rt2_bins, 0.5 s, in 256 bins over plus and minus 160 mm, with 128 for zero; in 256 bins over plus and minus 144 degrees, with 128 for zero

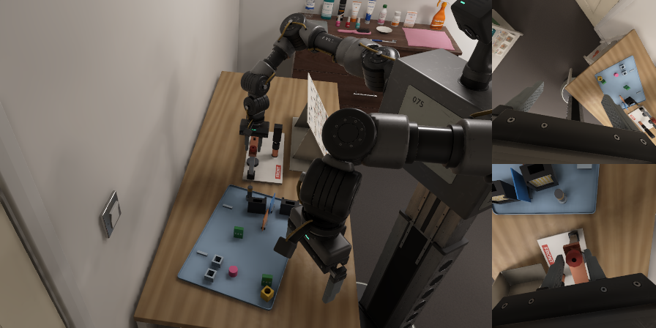R 292 -586 955, 0 0 -100, 82 -57 0, 38. L 608 177 1339, 0 0 -100, 0 -100 0, 110. Base. Camera 929 482 1952, -37 -65 -66, -89 46 5

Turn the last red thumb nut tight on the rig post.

0 128 128 128 128 128 145 217 128 128 128 128 128 128 0 128 128 128
